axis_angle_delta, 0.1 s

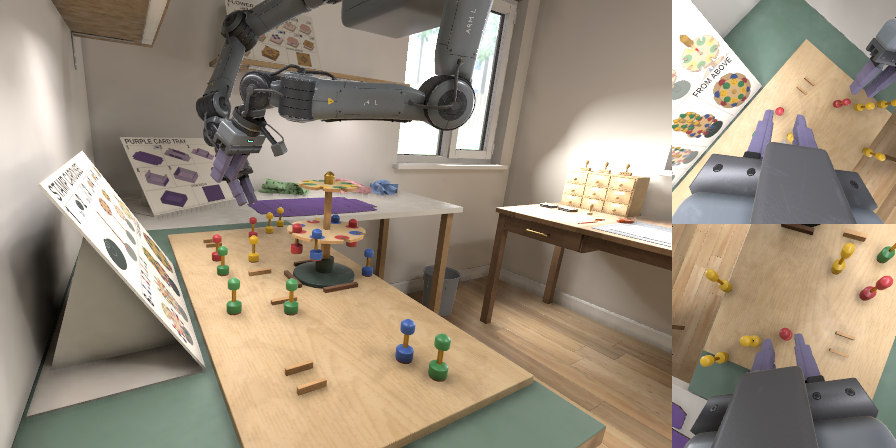R 279 -275 125, -26 46 -85, 87 49 0, 31. L 384 -86 225, 26 -46 -85, -87 -50 0, 31. Base. Camera 573 730 335, -50 -83 -25, -87 50 6

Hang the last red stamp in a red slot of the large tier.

right position: 0.0 0.0 0.0
left position: 0.2 0.0 -0.2; rotation: -0.65 0.26 0.71 0.1
base: 0.0 0.0 0.0
